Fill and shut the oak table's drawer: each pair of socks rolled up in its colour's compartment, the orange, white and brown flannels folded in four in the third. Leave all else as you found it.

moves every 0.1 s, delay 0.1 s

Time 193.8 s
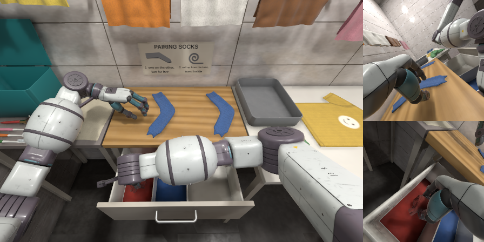C547 R452676323505598481474520595023t522536653i530579654m506579655e571602316 L453626376550586500414550500036t521470654i530414655m506414655e384621275 E500548

R500505500
R500506500
R500506500
R500506500
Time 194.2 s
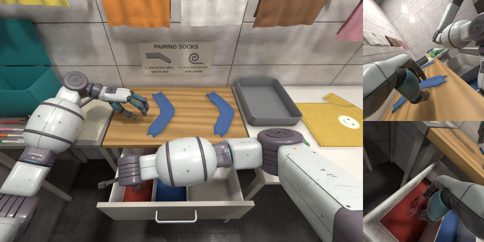C547 R452678323505598481474520595023t522536653i530579654m506579655e571603315 L453626376550586500414550500036t521470654i530414655m506414655e384621275 E500548

R500506499
R500506499
R500505500
R500503500
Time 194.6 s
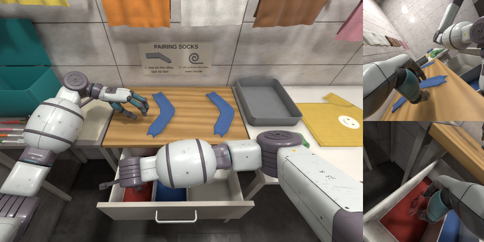C547 R452680323505598481474520595023t522536653i530579654m506579655e571604315 L453626376550586500414550500036t521470654i530414655m506414655e384621275 E500548

hold
hold
hold
R500501500
hold
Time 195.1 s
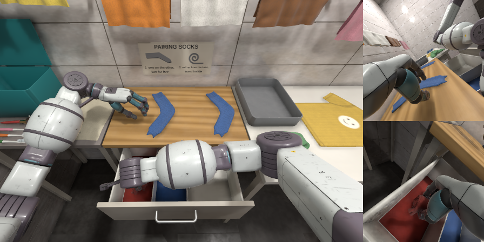C547 R452681323505598481474520595023t522536653i530579654m506579655e571605314 L453626376550586500414550500036t521470654i530414655m506414655e384621275 E500548

R501503500501500500500
R501503499
R501504498501500501500
R500504499502500501500
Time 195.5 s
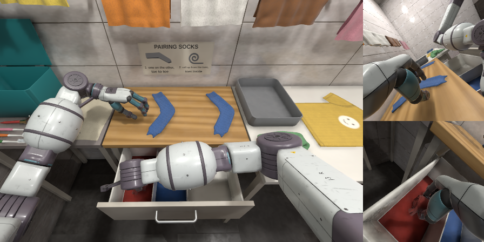C547 R452682323504598482474518595023t522536653i530579654m506579655e572605314 L453626376550586500414550500036t521470654i530414655m506414655e384621275 E500548

R500504499e499499500
R500504499501500500500
R500504499501500500500
R501505498502500500500
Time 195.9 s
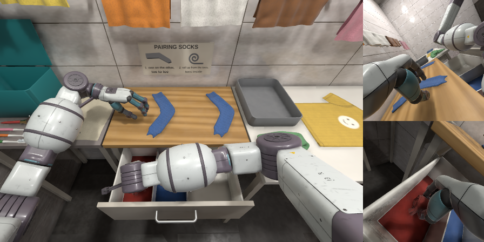C547 R452684322504599484474516595023t522536653i530579654m506579655e571606314 L453627376550586500414550500036t521470654i530414655m506414655e384621275 E500548

R500503499
R500503499
hold
hold
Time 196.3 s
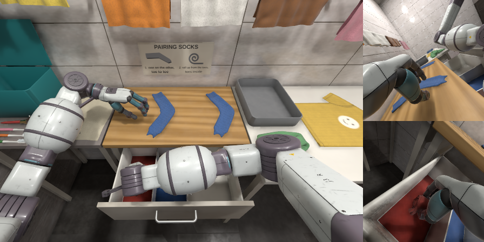C547 R452685322504599486474515595023t522536653i530579654m506579655e571607313 L453626376550586500414550500036t521470654i530414655m506414655e384621275 E500548

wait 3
R501501500
R501502499
R500503499
R500502499
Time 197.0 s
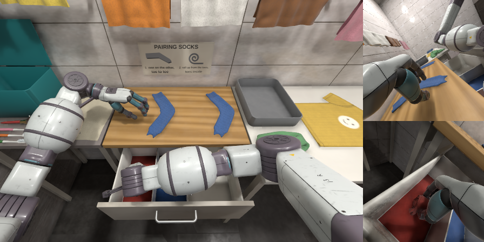C547 R452686322504599486474515595023t522536653i530579654m506579655e571607313 L453626376550586500414550500036t521470654i530414655m506414655e384621275 E500548

R500502499
hold
R500502500
hold
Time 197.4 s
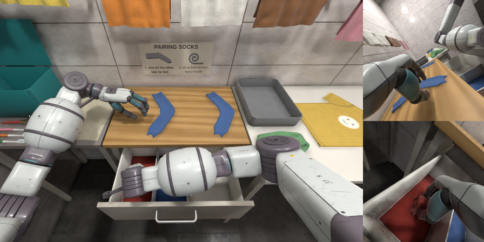C547 R452687322504599486474515595023t522536653i530579654m506579655e571607312 L453626376550586500414550500036t521470654i530414655m506414655e384621275 E500548

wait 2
Rt500498500i500502500m500503500
Rt500489501i500512501m500513501
Rt500479500i500522500m500519500
Rt500479500i500521500m500519500
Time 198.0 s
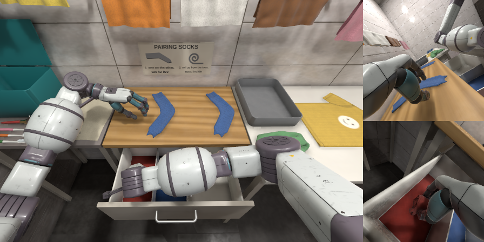C547 R452687322504599486474515595037t521529654i530586655m506587655e571608312 L453626376550586500414550500036t521470654i530414655m506414655e384621275 E500548

Rm500514499
hold
hold
Ri500501500
